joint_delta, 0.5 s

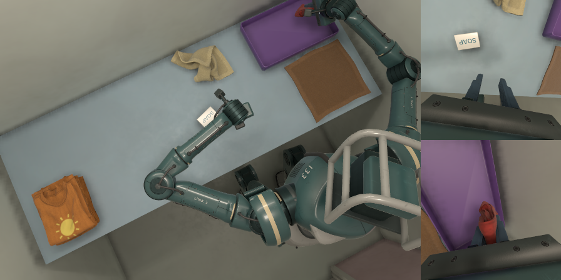R joints 73 40 -62 74 60 -72 -65, 669 -280 952, 54 5 -84, 84 7 54, 16. L joints 96 53 -87 125 96 -86 74, 377 157 979, 8 -13 -99, 1 -99 13, 36. Torso joints 359. Base. Camera 205 331 2061, 12 -6 -99, -38 -92 0

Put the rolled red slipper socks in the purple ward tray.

R494478505421491560455496
